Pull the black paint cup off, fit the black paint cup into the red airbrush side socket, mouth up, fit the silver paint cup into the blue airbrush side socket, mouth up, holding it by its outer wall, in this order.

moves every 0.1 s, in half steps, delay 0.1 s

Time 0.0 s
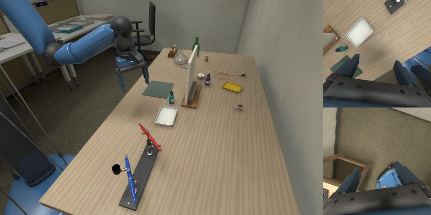C538 R366594232510599493403509479094e318558300 L469594406510599496410508458094e388563418

hold
B501503497
B504509488
B508519475
B511528463
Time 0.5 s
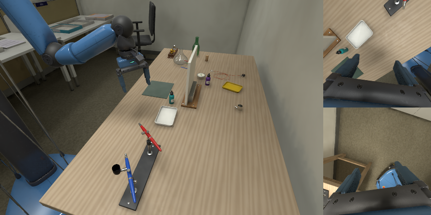C538 R363594232510599493402509482094e318558301 L471594403511599496409508460094e390563418

B515536453
R506498504 L506504504 B519543444
B522549436
B524552430
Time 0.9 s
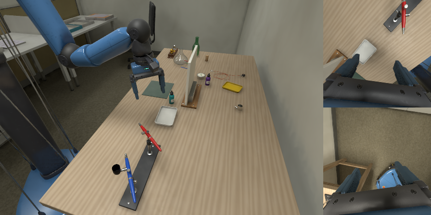C538 R355594235509599491400509497094e320558309 L487594387510599494404508475094e407563415

B525555426
B526556424
B526556424
B525554427
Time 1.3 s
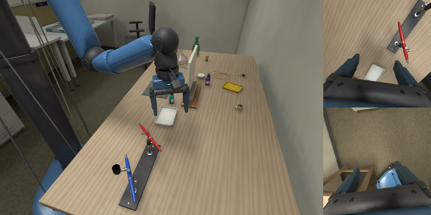C538 R344594240507599490402509517094e325558321 L504594363508599492400508494094e434563404

B523551432
B521546439
B518540447
B514532456
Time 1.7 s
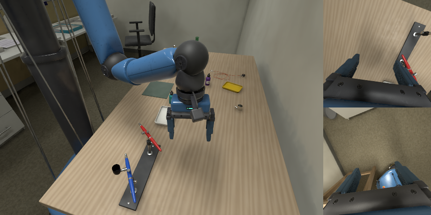C538 R334594248504599488408508539094e332558330 L518595332506599491402507517094e456563389

B510524467
B506515480
hold
hold
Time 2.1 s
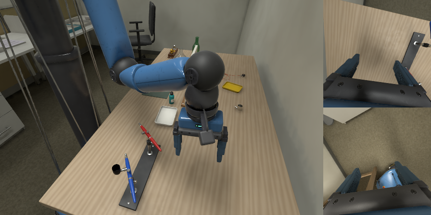C538 R330594251503599488412508547094e336558334 L520595319505599490404507526094e466563380

hold
hold
hold
hold
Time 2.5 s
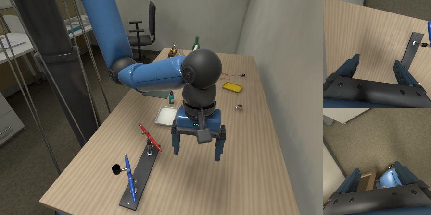C538 R329594251504599488412509546094e336558335 L519594319505599490404508525094e466563380

hold
hold
hold
hold
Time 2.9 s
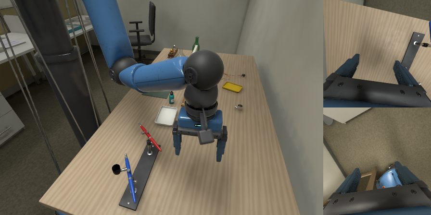C538 R330594251503599488412508546094e336558334 L520595319505599490404508525094e466563380

L492498501500506500460
L483496501499514498460
L469496503500528496460
L459494505500540496500
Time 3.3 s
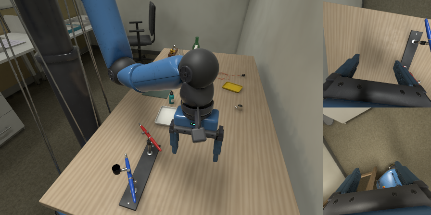C538 R329594251503599488412509546094e336558334 L518594319505599489405508530094e465564381

L450492505499554494460
L447490504500564491461
L449490503500568491500
L453492503500570491500
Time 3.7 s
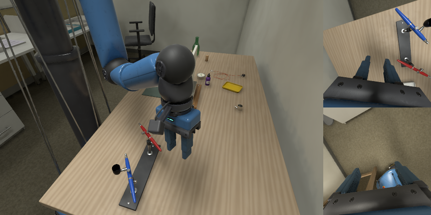C538 R329594251503599488412509546094e336558334 L506592320507599487429514569031e459566385

L456494504500570491500
L456494504500570489500
L456494504501570488500
L458492503501570488500
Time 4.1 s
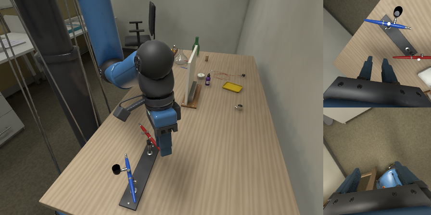C538 R330594251503599488412508546094e336558334 L496591321507598483476518595028e453567390

L458492503501568488500
L458494503501568487500
L458492503501570487500
L456492504501570487500
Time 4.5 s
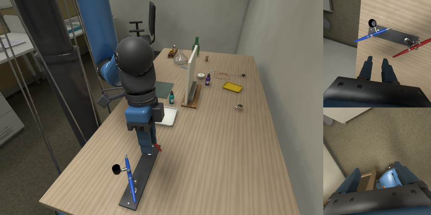C538 R329594251503599488412509546094e336558334 L487589321507598481529516594028e449568395

L455492502502570484500
L453494503502570484500
L449496503502568484500
L444502503502564484500
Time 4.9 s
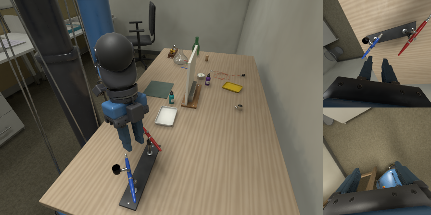C538 R329594251503599488412509546094e336558334 L477588322508597478575509566028e446568400

L447510499501556487500
L457518497500544491500
L474522496500526496500
L489522496
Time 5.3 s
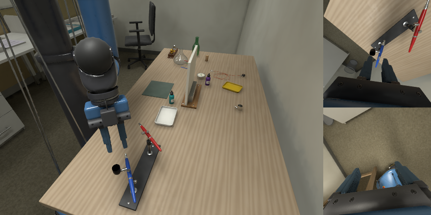C538 R329594251503599488412509546094e336558334 L466590322508597475594501533028e445568406

L497512497500502500500
L499504498500500500500
L500500500
hold
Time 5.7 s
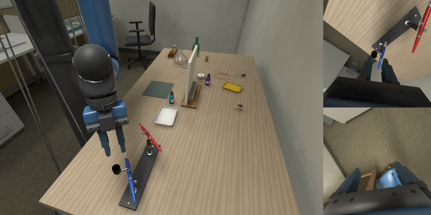C538 R329594251503599488412509546094e336558334 L465593321508597475595500531028e444568407

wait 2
L498508496
L496520491
L495536483
L492546477
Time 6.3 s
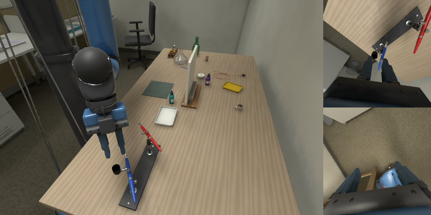C538 R329594251503599488412509546094e336558334 L465595320508597475595500531028e444568407

L496544482
L501536488
L501526493
L500518496
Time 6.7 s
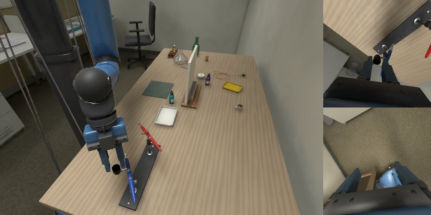C538 R329594251503599488412509546094e336558334 L464604316508597476595500532028e445568406

hold
L500502500
hold
L501500502500500500472
hold
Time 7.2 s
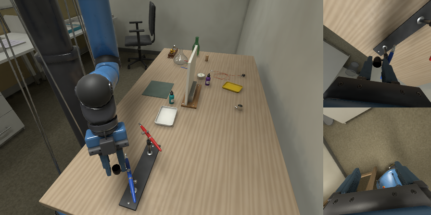C538 R329594251503599488412509546094e336558334 L464607315508597475595500531028e445568406

L500500500
hold
hold
hold
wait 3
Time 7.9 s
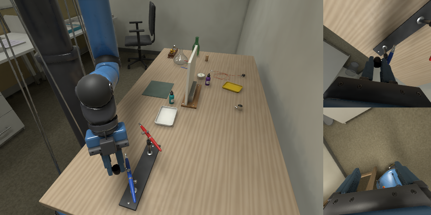C538 R329594251503599488412509546094e336558334 L464607315508597475595500532021e445568406

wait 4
L496500500
L492498497
L488498497499500503500
L485498496
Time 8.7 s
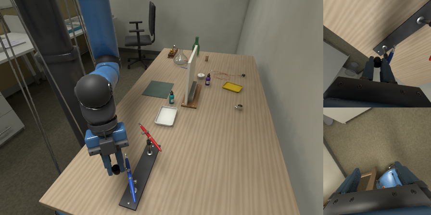C538 R330594251503599488412509546094e336558334 L464607315509597475595500532021e445568406

L485498496
L485500496
L489500496
L492500497
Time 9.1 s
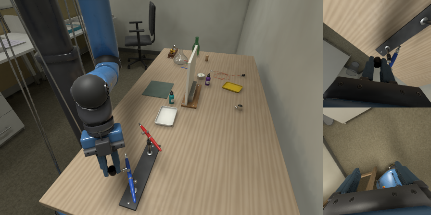C538 R329594251503599488412509546094e336558334 L461607314507597475595501532021e445568406

L492498497
L493498499
hold
hold
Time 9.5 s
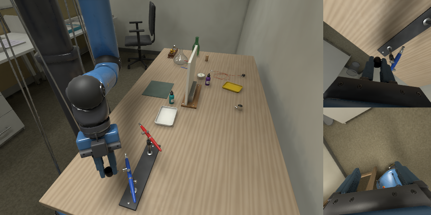C538 R330594251503599488412509546094e336558334 L460607314507597475595501532021e445568406

L500500500
hold
L498496501
L495488502
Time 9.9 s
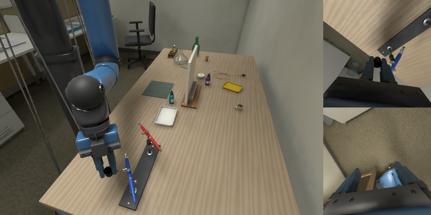C538 R329594251503599488412509546094e336558334 L459607314507597475595501532021e445568406

L495482513500496500500
L500476535502492499500
L512476558502488499500
L526482578500480500500
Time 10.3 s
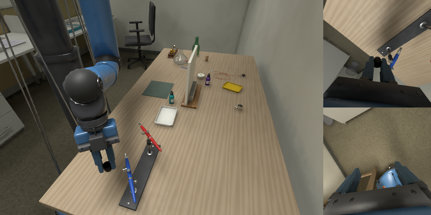C538 R329595251503599488412509546094e336558334 L459603317508597476594501534021e445568408

L533494590500478500500
L534510592502478499500
L534520581502480499500
L532524562499484498500
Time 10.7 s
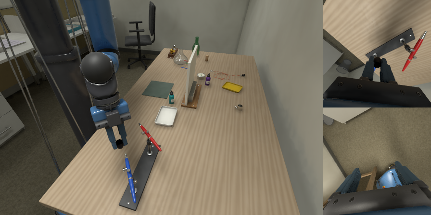C538 R329594251503599488412509546094e336558334 L464601333511597477589501546021e440566424

L527522541
L519516522
L511510510502498499500
hold
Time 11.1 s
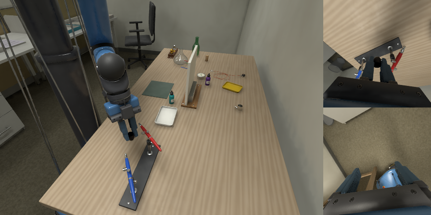C538 R329594251503599488412509546094e336558334 L471606346514597478584501554021e433563432

hold
hold
L503498503
L508498508497500499500
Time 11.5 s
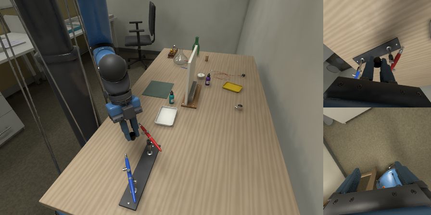C538 R329594251503599488412509546094e336558334 L471607346514597479583500555021e433563432

L510498509
L510500507
L509500505
L509500505
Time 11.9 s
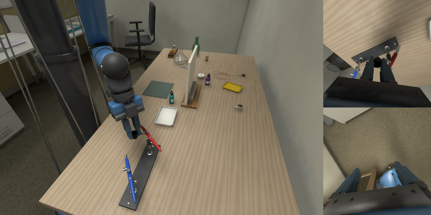C538 R329594251503599488412509546094e336558334 L473607348514596478583500555021e431562433

L510500507
L510500509
L513500510503500497500
L516500511
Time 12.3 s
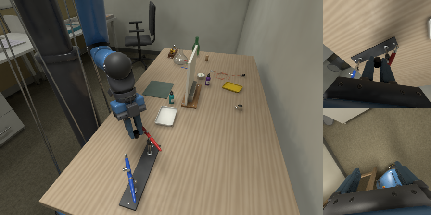C538 R329595251504599488412509546094e336558334 L474607348514596477584501555021e430562432

L516500511
hold
L504500505
L501500502501500497500
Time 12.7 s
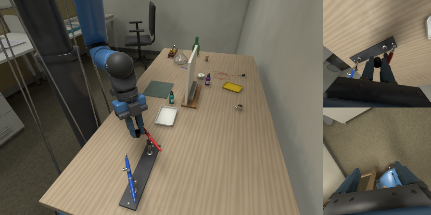C538 R329595251504599488412509546094e336558334 L475607349514596477584501555021e429562432

L497498499
L495498498500500500500
L495498498
L495498498
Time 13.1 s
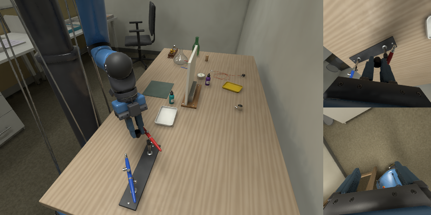C538 R330594251503599488412508546094e336558334 L475607349515596478584500555021e430562432

hold
hold
L497500499498500501510
L501500502500500500507
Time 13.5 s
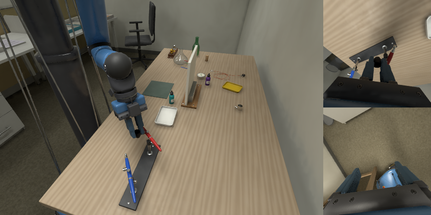C538 R330594251503599488412508546094e336558334 L475607349515596478584499555021e430562432

hold
hold
hold
hold
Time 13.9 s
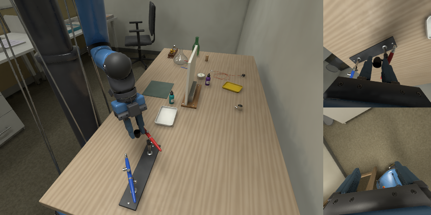C538 R329595251503599488412509546094e336558334 L475607349515596478584499555028e430562432

hold
hold
hold
L499488503
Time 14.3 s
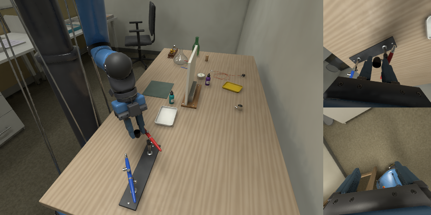C538 R329594251503599488412509546094e336558334 L475607349515596478584499555028e430562432

L500476504
L505460507500502500500
L515448504502506499500
L548450494505510498500
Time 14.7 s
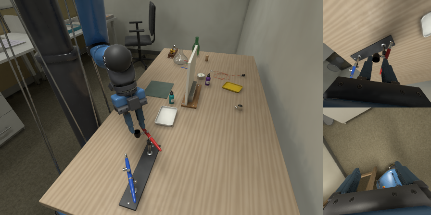C538 R329594251503599488412509546094e336558334 L476600350515596478584499554028e429562432

L581460486509516496505
L604480489511522495500
L616500499513526494500
L615510524515528494500
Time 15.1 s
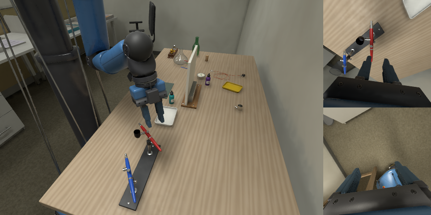C538 R329595251503599488412509546094e336558334 L494594348515597482591494541033e434567416

L610514548517530495500
L602518564519534494500
L598520573519536494500
L596522574519536494500
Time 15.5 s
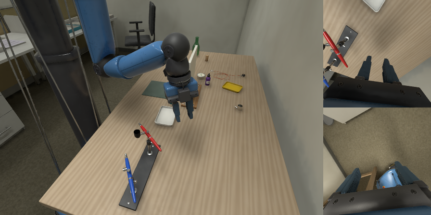C538 R329594251503599488412509546094e336558334 L517597359515598490598487517033e444568404

L598522573520536496500
L598522573521538497500
L596522574521538497500
L596520574521538497500
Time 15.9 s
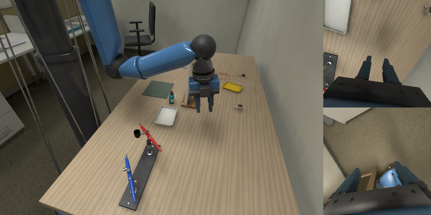C538 R329594251503599488412509546094e336558334 L538602375515599499598485487033e455568399

L597520576520536500500
L597520576520536500500
L596520574518534501500
L596520574518532501500
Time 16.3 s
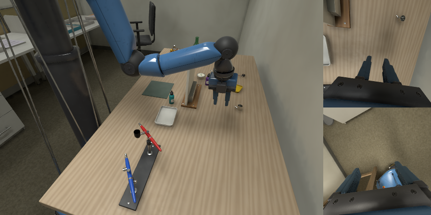C538 R329594251503599488412509546094e336558334 L559606391516598509591489459033e470565398

L598522573516530502500
L594526570514528503500
L589530568513524501500
L571538556511520500500
